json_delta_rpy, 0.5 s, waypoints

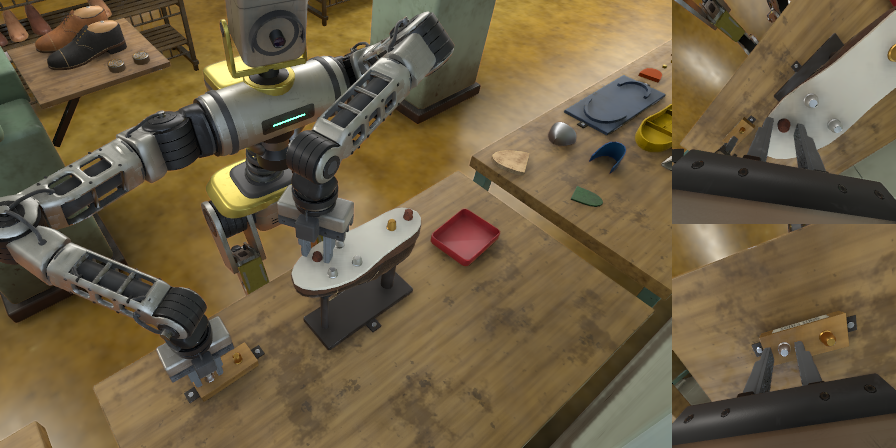R 381 -343 40, 0 0 -100, -1 100 0, 31. L 377 -101 225, 0 0 -100, 81 59 0, 30. Base. Camera 820 -358 862, -56 37 -74, 55 83 1

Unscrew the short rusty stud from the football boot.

{"right": {"position": {"x": 0.0, "y": -0.1, "z": -5.1}}, "left": {"position": {"x": 0.1, "y": 0.0, "z": -4.8}, "rotation": {"roll": 0.0, "pitch": 0.0, "yaw": -1.9}}, "base": {"forward": -0.3, "left": 0.0, "turn_left": 0.0}}
